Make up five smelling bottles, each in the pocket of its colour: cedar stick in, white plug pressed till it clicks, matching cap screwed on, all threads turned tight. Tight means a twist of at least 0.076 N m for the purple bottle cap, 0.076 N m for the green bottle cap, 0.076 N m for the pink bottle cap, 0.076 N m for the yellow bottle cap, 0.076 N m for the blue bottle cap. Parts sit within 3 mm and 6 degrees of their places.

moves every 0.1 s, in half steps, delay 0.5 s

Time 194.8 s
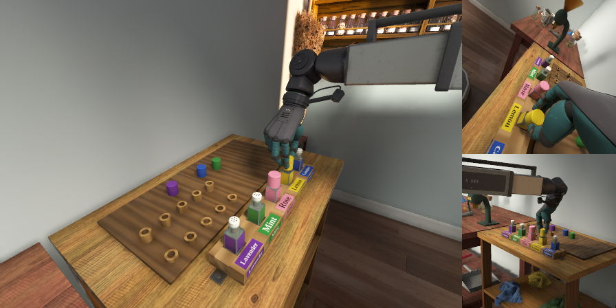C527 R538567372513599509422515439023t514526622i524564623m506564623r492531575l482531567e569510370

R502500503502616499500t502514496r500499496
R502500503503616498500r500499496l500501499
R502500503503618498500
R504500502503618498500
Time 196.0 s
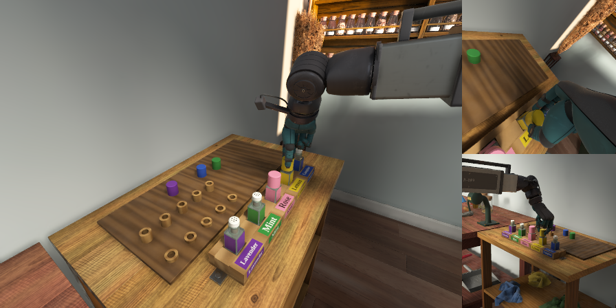C527 R539567372490599487548516586023t515526622i524563623m506563623r492528565l483531557e553510342

R497500500499610498500
R497500500497568500500
R498500501497524500500
Rt501511497i498493498m500495498
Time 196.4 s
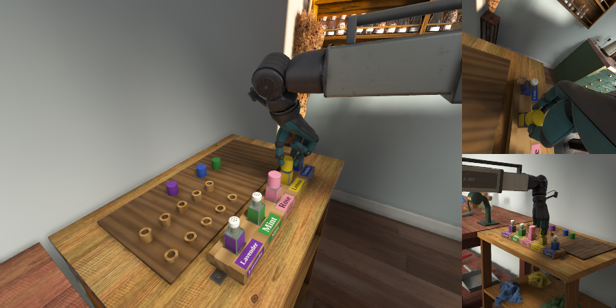C527 R539567372484599497594516529023t515526622i524563623m506563623r492529564l483531557e543511350

Rt501509498
Rt501507498i499495499m500497498
Rt500503500i500498500m500499500r500500499
R498500501500498500500t500501500i501500500m500501500r500499500
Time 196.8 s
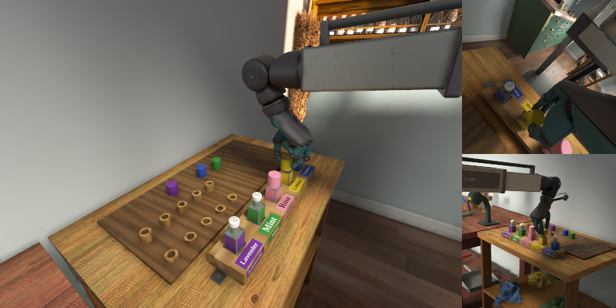C527 R539567372486599508589516457022t515526622i524563623m506563623r492529564l483531556e540511363

Rt500499500i500501500r499500500
Rm500501500r500501500
R500500500500496500500t500499500i500501500m500501500r500501500
R501500502500486500500t500497500i500504500m500503500
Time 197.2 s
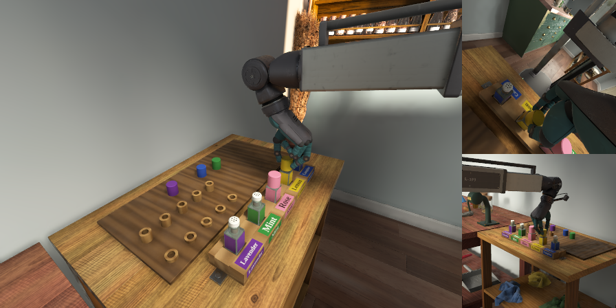C527 R539567372486599507589516456023t515525622i524564623m506564623r492529564l483531556e540511363

R501502504498450501500t500495500i500510500m500508500r500500503l500499504
R501502504498410501500t500493499i500511499m500510500r499501505l500500504
R502500503501392502500t500496500i500507500r499501506l499501509
R501500504501390502500t500499500r499501506l500501508
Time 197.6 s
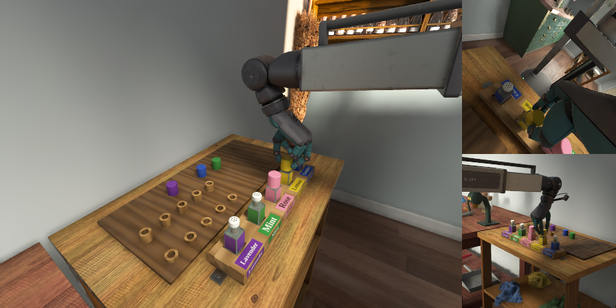C527 R539567372486599507589516457026t515524622i524565623m506565623r492529565l483531557e540511363

R498500504500388500500r499502505l500500504
R498500504501388502500r500501503l500500505
R500500503501388502500r500501503
R500502503501388502500
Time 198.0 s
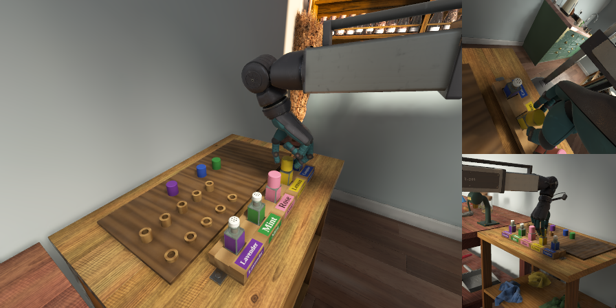C527 R539568372484599501598516492038t515520622i524574623m506572623r492529568l483531559e540511357

R497502502501388502500r500500502l500501502
R497500502501388502500l500501502
R497500502500388503500
R496500501500388503500
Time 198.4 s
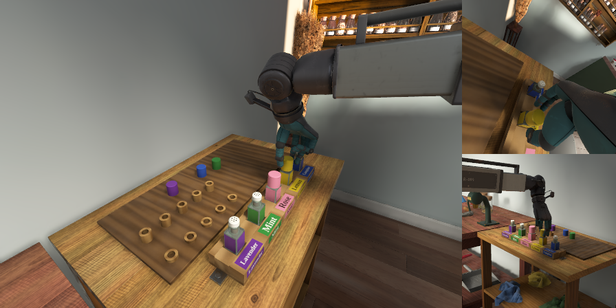C527 R539567372489599487564517575043t515519622i524576623m506576623r491531575l482531567e552510343

R497500500501388504500
R497500500501388504500
R497500500500388503500
R497500500498388504500
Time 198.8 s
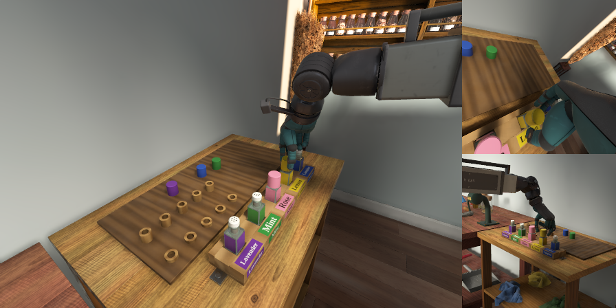C527 R538567372502599484487517598043t515519622i524576623m506576623r491532578l482532570e567510341

R497498500498388504500
R497498500500388503500
R499500498498388501500
R500500497496388501500
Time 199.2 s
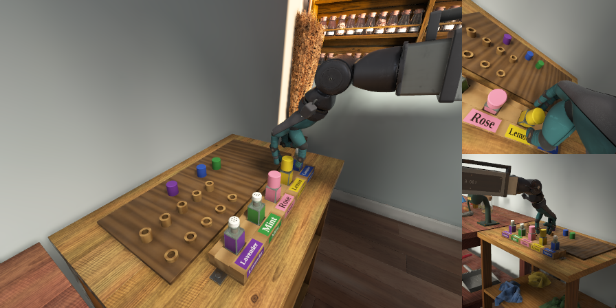C527 R538567372512599490425516564043t515519622i524576623m506576623r491531578l482532570e575510347

R502500499497388500500
R502500499498388501500
R502500499497388500500
R503500500497388500500
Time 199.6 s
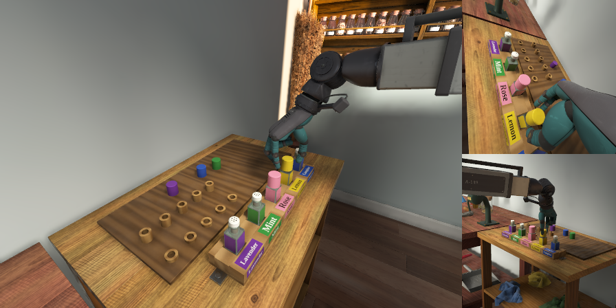C527 R538567372515599504404516477043t515519622i524576623m506576623r491531578l482532570e573511365

R503500500499388498500
R503500500499388498500
R501500502499390498500
R502500503499396498500
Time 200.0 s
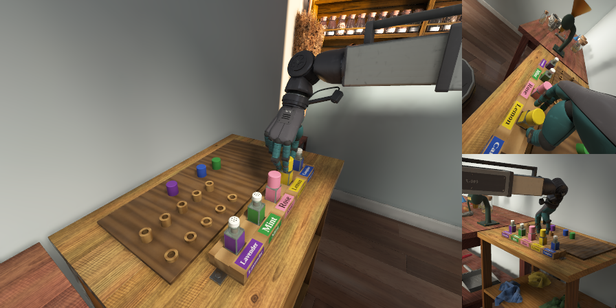C527 R538567372509599514444516419043t515519622i524576623m506576623r491531578l482532570e564511373

R501498502499434498500
hold
hold
hold
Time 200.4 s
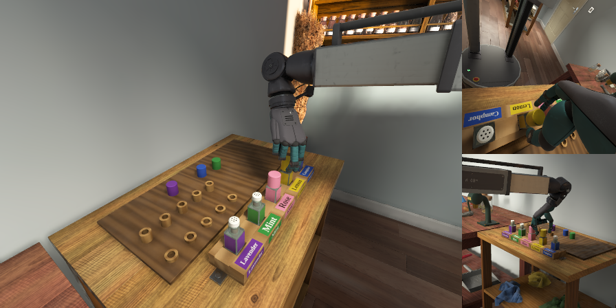C527 R539568372496599516523516404043t515519622i524576623m506576623r491531578l482532570e550511374

R498500501500504500500t500504500i500491500m501496500
R498500501500510500500t500506500i500489500m501495500
R498500501500510500500i500489500m500495500
R498500501500508500500t500505500i500491499m500495500
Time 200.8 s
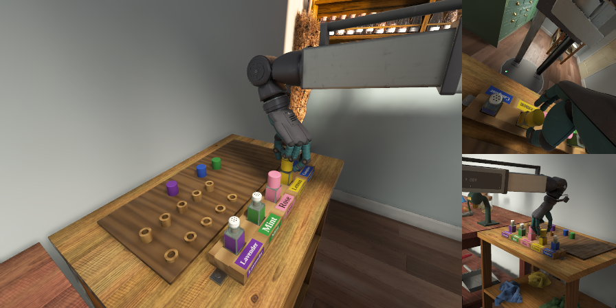C527 R539567372489599512566516427043t515519622i524576623m506576623r491531578l482532570e543511369

R500500500500506500500t500505500i500492499m500495500
R501500502500506500500t500500499i499498500m500495500
R500500503500514500500m500495500
R498500501500528500500t501500499m500495500
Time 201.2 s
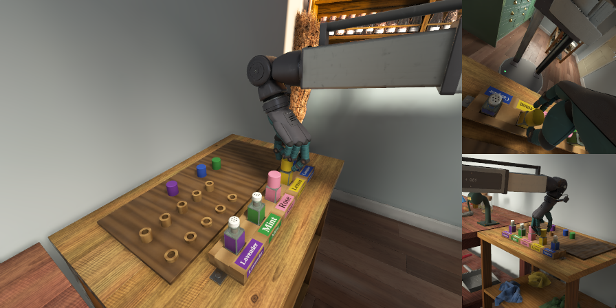C527 R538567372490599512563516424032t515523622i524568624m507572623r491531578l482532570e543511370

R497500500500562500500m500495500
R497502500500598500500t501502500i500498500m500499500
R497502502500614500500t501507499i500496499m500498499r500499499l501500500
R497500502500618500500t501512498i499494499m500496498r500499496l501500497
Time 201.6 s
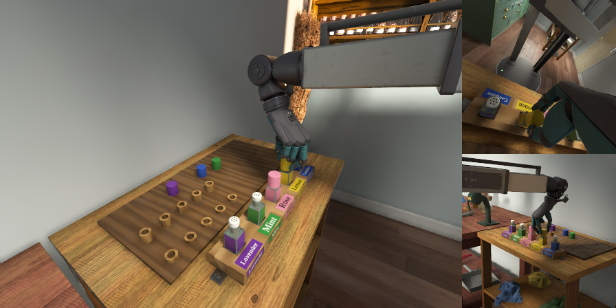C527 R538567372491599513559516421026t514523622i524563623m506566623r491531578l482532570e544511371

R497500502498616501500t501514496i499493498m500494497l502499496
R497500502500616503500t501513497r500499496
R498500504501618502500i499492498m499493497r500499496l502500496
R498500504500618500500r500499496l502500496
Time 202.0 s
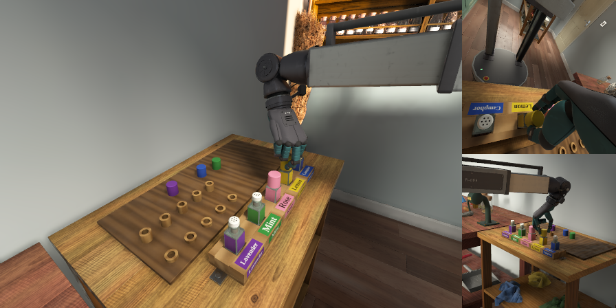C527 R538568372497599516519516403026t515522622i524563623m506563624r491531578l482532570e549511374

R498502504501618502500r500499496
R501502504503616500500r500499496l501499496
R502500503503616500500
R501500504501616502500t502513497m500494498r500499496l500500497
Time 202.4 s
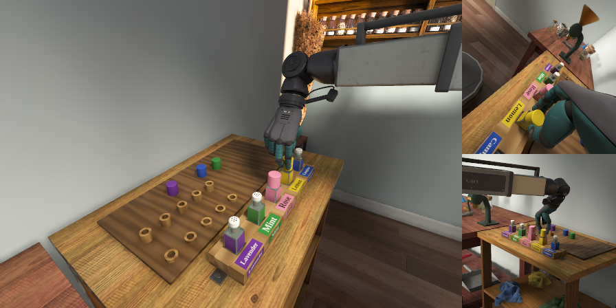C527 R538568372511599511430516431023t514525622i524563623m507563623r492530575l483531566e568511370

R501500504503616500500r500499496l500500498
R502500503502618499500
R502500503502618499500r500500496l500501498
R502500503503616498500
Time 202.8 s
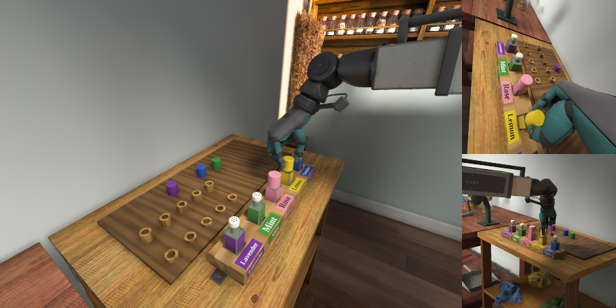C527 R538568372516599499401516500023t514525622i524562623m506563623r492529571l484531562e575511359

R502500503503616498500
R503500500500618497500
R503500500500618497500r500501498
R503500500500616497500
